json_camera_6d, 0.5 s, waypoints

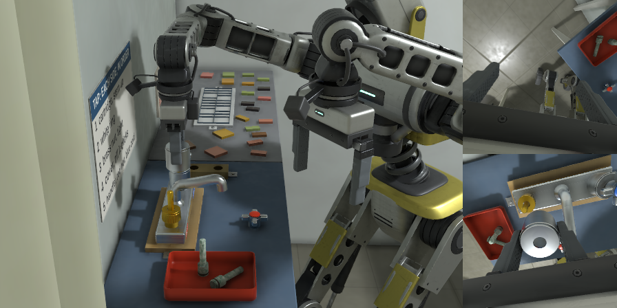R -108 -4 1228, 0 90 44, 3 -44 90, 48. L 138 35 875, 0 90 43, -56 -36 75, 110. Base. Camera 728, 0 -90 -43
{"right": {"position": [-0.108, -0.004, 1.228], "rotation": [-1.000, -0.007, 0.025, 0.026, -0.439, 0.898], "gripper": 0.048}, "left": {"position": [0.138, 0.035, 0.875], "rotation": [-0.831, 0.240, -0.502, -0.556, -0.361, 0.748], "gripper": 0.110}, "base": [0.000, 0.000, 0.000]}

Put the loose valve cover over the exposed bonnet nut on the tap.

{"right": {"position": [-0.125, 0.033, 1.217], "rotation": [-1.000, -0.015, 0.023, 0.027, -0.435, 0.900], "gripper": 0.038}, "left": {"position": [0.138, 0.035, 0.875], "rotation": [-0.831, 0.240, -0.502, -0.556, -0.362, 0.748], "gripper": 0.110}, "base": [0.000, 0.000, 0.000]}
